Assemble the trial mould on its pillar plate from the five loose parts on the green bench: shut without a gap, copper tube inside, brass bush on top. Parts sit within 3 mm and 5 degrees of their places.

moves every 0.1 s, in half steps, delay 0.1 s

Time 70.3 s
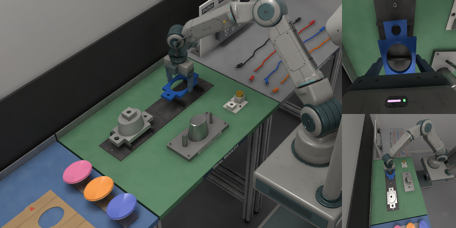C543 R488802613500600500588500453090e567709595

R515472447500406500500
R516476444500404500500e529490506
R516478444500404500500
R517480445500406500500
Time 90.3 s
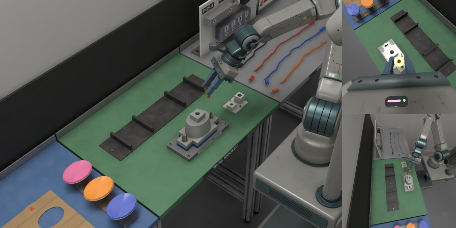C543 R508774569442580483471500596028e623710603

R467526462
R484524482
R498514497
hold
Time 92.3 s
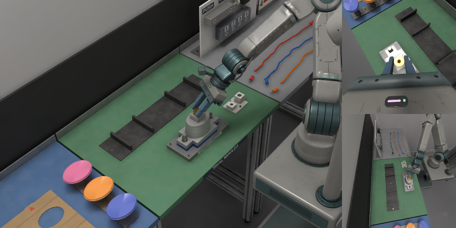C543 R501790562441579482469499595028e610703599

hold
hold
R500500500
hold
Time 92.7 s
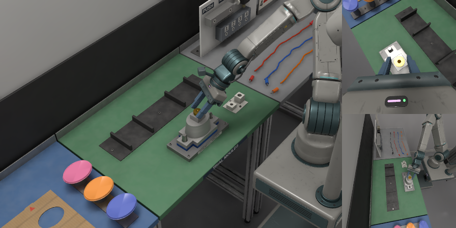C543 R501790561442579482469499595043e609703598

hold
R501486502
R504470502
R511450505
R519436506
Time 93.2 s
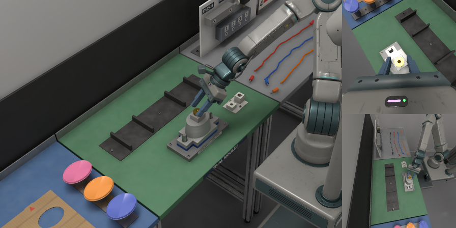C543 R502786562442579482469499595043e614705600

R530422510
R539414513
R542420514
R538432512e553520498
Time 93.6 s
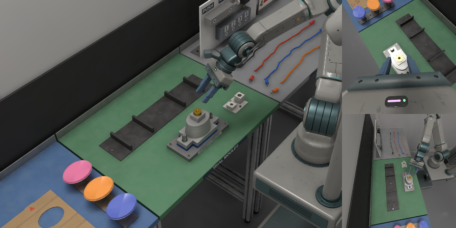C543 R509769564442579482469499595043e628711602

R525454507
R514474502
R504490502
hold
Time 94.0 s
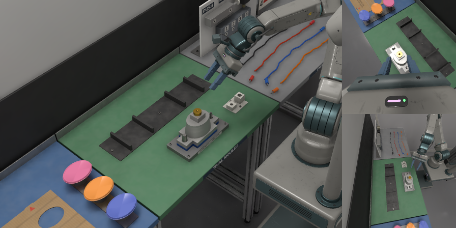C543 R514760565442579482469499595043e633712602

hold
hold
hold
hold
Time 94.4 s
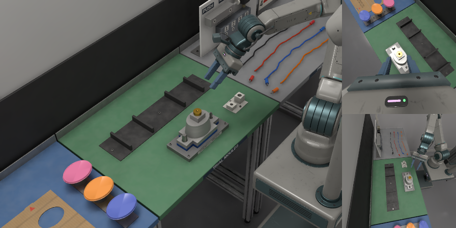C543 R513760565442579482469499595043e633712602

hold
hold
hold
hold
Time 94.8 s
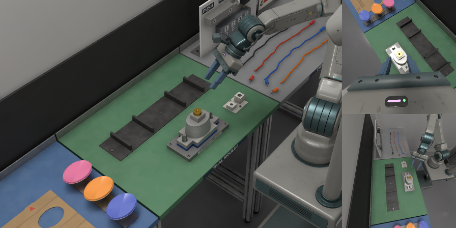C543 R513760565442579482469499595043e633712602

done
